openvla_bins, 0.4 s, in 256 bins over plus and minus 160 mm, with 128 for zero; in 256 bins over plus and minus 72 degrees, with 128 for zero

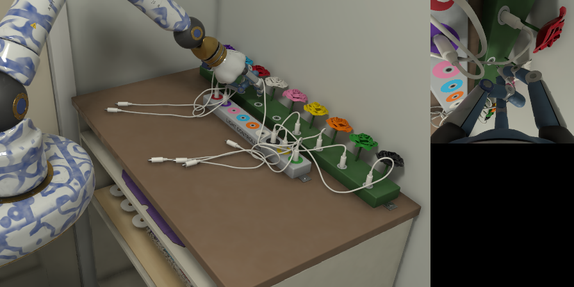R 108 -139 1418, 67 47 57, 68 -70 -23, 18, tips 0 29 101, 12 3 145, -10 2 145. Base. Camera 1585, 4 -83 -55

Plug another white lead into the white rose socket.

128 130 129 127 126 130 5 128 128 128 128 128 128 128 128 128 128 128 128
